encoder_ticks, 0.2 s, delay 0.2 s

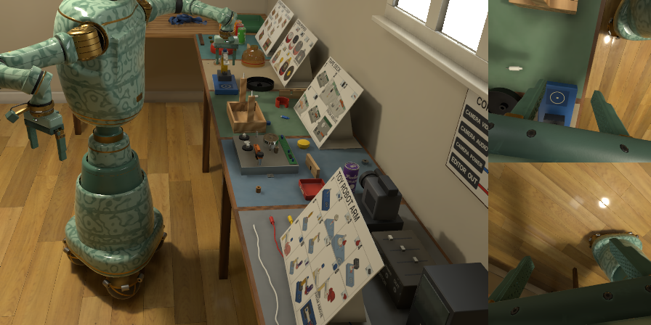R joints 107 132 -90 107 -137 123 -137, 127 -638 248, 1 1 -100, -94 35 0, 110. L joints 76 81 -74 108 119 -107 -16, 402 448 203, -1 1 -100, -97 -25 1, 66. Torso joints 346. Base. Camera 907 -1808 982, -15 86 -50, 98 20 6
3267,3545,1020,3271,491,3451,490,110,2918,2974,1204,3275,3406,835,1869,66,346,0,0,2048

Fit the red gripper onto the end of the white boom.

3267,3545,1020,3270,491,3450,490,110,2918,2974,1204,3274,3406,835,1868,66,346,22,25,2048
